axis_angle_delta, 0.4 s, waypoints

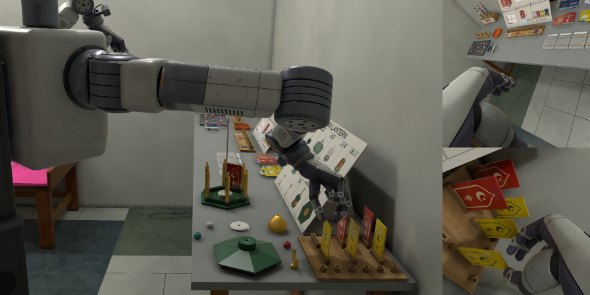R 470 -496 111, -43 -40 -81, 68 -73 0, 17, tips 15 31 124, 24 63 125, 6 63 125, -10 40 66, -22 39 59. L 502 368 404, 0 0 -100, -100 0 0, 96, tips 15 12 123, 21 -106 124, 4 -106 125, -13 -107 122, -28 -104 102. Base. Camera -420 -868 528, 75 60 -27, 63 -77 4

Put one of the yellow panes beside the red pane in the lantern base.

right position: 0.2 0.1 -2.2; rotation: -0.33 0.93 0.18 0.1; gripper: 1.2; thumb: 0.1 0.5 -0.1; index: 0.0 -0.1 0.0; middle: 0.0 -0.2 -0.1; ring: 0.0 0.1 0.0; little: 0.0 0.0 0.0
left position: 0.0 0.0 0.0
base: 0.0 0.0 0.0
